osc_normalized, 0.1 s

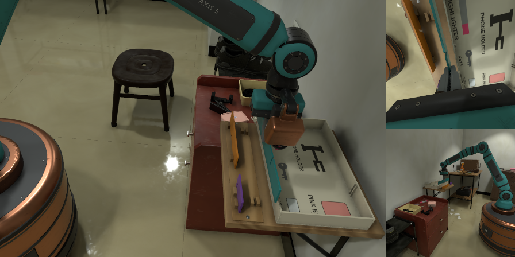R 895 -54 723, 0 0 -100, 100 0 0, 3. Base. Camera 691 -646 1209, 3 78 -63, 100 3 8

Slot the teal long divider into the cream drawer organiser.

[0.115, -0.001, -0.004, 0.000, 0.000, 0.000, 1.00, 0.000, 0.000, 0.000]
